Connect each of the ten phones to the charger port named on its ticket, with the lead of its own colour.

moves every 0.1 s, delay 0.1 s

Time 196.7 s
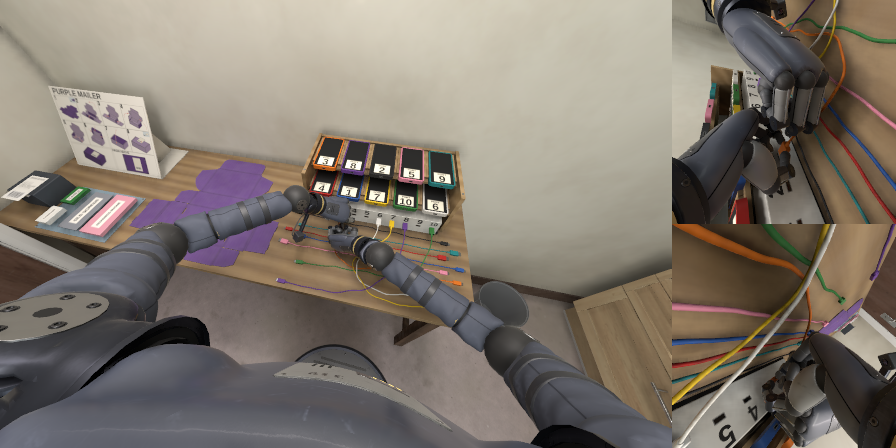C555 R508653356491520598418553481000t521544580i517547624m506543574r490541566l478538559e587617260 L507654366511584553402499522004t518466606i519439608m506455565r490458557l478459553e415597304 E514555

R499500505
R500500505 L501500502
R501500505 Lt500496498i500504498
R502499506 Lt500495498i500505498m500500499l500500499
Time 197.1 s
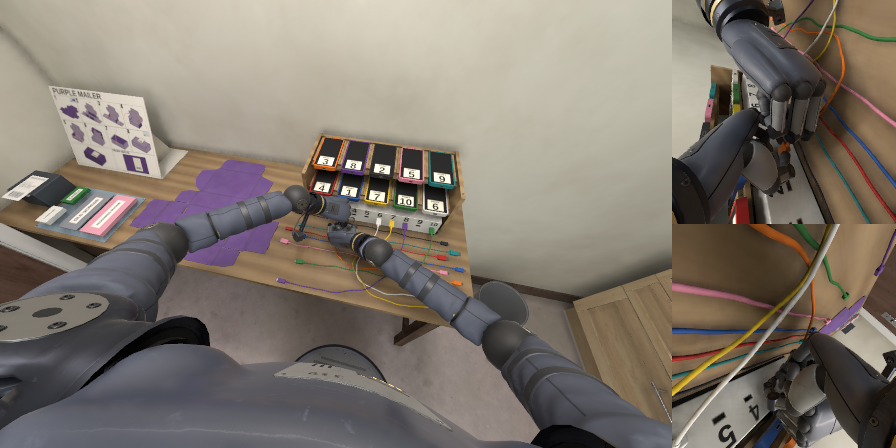C555 R508653359491520597418553481000t521544580i517547624m506543574r490541566l478538559e586616262 L507655367511584553402499522004t518466606i519439608m506455565r490458557l478459553e416597304 E514555

R502499506 L500499502t501494498r500499499
R503499507 Lt501495498l500499499
R503499508i500502501 L501500502t501497499i501503499
R503499508 Lr499500500l501500500
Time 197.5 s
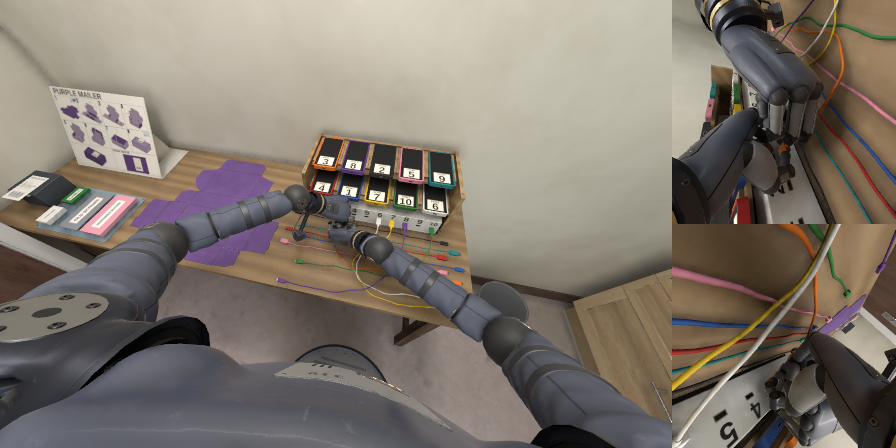C555 R508653360491521597418553481000t521544580i517547624m506543574r490541566l478538559e587615264 L507654367511584554403499522004t518466606i518439608m506455564r490457557l478459552e416597305 E514555

R503499508 Li501503498m500500501r499501501l501501501
Lt500496498i500504498
Lt500495497m500500499
Ri499500500 Lt500493497i501505497r500499499l500499499
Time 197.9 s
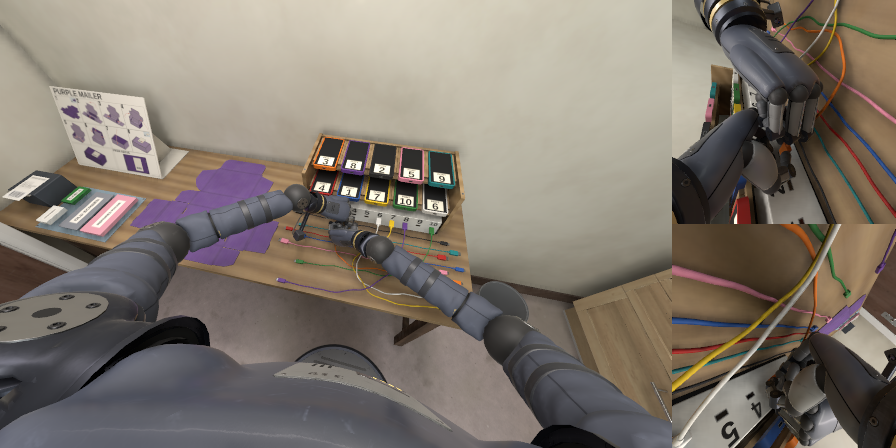C555 R508653360490521597418553480000t521544580i517549625m506543574r490541566l478538559e587615265 L508654367511584554402499522004t519467606i518440608m506455565r490458557l478459552e416597305 E514555

Li501506497
R501498509 Lt500492496i501507496
R501498510
R502497512 Lr500500499
R503497514
